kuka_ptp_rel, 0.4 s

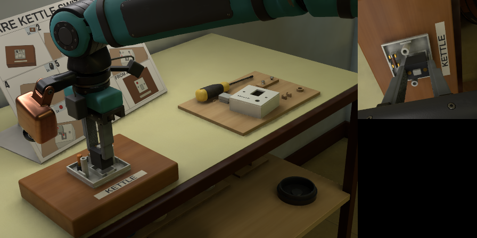R joints -15 1 105 0 74 -73, 637 156 96, 0 0 -100, -100 3 0, 33. Camera -66 643 577, 64 -62 -46, -72 -70 -5

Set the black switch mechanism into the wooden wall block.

PTP_REL {A1 0.03, A2 0.14, A3 0.50, A4 0.00, A5 -0.63, A6 -0.03}
GRIP(29.7)
